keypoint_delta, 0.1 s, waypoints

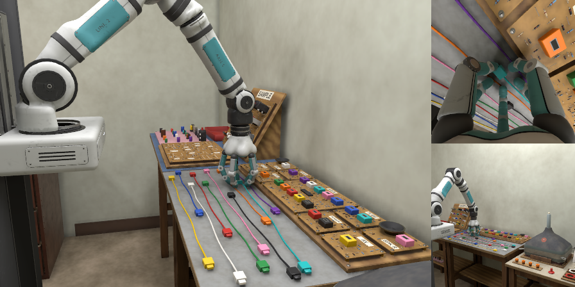R 76 355 1050, 0 100 2, 18 2 -98, 44, tips 0 -30 147, 27 -9 147, 18 24 147, -18 24 147, -27 -9 146. Base. Camera 373, 0 22 98, 100 0 0

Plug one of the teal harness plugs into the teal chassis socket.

R500503500499499504500499495t500501500i500500500m500501500r500500500l500500500 B500500500
